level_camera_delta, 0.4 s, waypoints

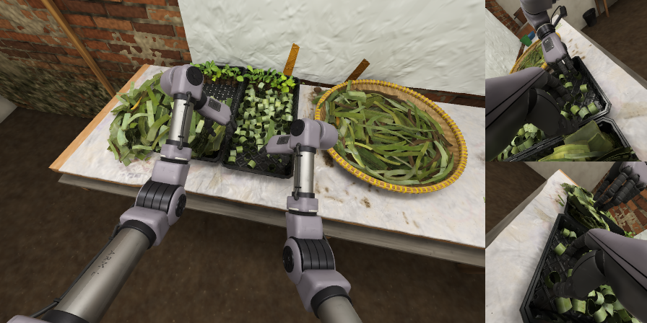R 114 638 364, 0 100 1, -93 0 37, 42, tips 15 18 125, 23 76 125, 5 76 125, -11 40 66, -27 38 59. L -76 558 430, 1 100 0, -99 1 12, 35, tips 15 -21 124, 23 -72 125, 5 -71 125, -11 -40 66, -27 -38 60. Base. Head 11 60. Camera 711, 0 87 50, 100 0 0

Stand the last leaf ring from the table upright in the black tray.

R529431493500500500500t500500500i500500500m500500500r500500500l500500500 L500500500500500500499t500500500i500500500m500501500r500500500l500500499 B500500500
